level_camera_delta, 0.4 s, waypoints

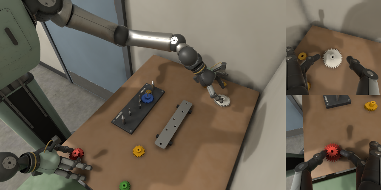R -292 656 289, 46 76 46, 72 -1 -70, 36, tips 0 -27 144, 23 94 136, 0 26 146, -23 94 136. L 320 622 553, 68 69 -26, -35 0 -94, 70, tips 0 45 145, 23 -101 131, 0 -43 146, -23 -103 129. Base. Camera 1527, -4 75 66, 100 5 0

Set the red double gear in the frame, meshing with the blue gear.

R508477509500500500485t500508498i500491505m500487496r500492505 L500500500500500500501t500500500i500498498m500500500r500500500 B500500500
